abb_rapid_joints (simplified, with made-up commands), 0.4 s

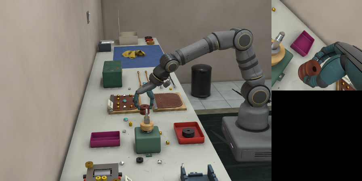R joints -2 13 12 97 -21 36 30, 553 95 148, 0 0 -100, 100 -5 0, 34, tips 13 13 104, 20 60 105, 5 61 105. Torso joints 458. Base. Camera 530 1331 691, 4 -93 -35, -100 -3 -4
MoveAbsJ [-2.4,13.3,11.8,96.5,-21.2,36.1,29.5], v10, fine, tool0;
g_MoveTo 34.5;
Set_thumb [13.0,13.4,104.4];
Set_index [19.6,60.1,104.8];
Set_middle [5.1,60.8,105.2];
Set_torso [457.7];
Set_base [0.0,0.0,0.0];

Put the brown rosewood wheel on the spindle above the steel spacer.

MoveAbsJ [-9.3,13.9,14.5,80.5,-23.0,53.6,33.8], v300, fine, tool0;
g_MoveTo 19.9;
Set_thumb [14.1,30.9,101.4];
Set_index [18.7,51.8,103.1];
Set_middle [4.9,51.4,102.3];
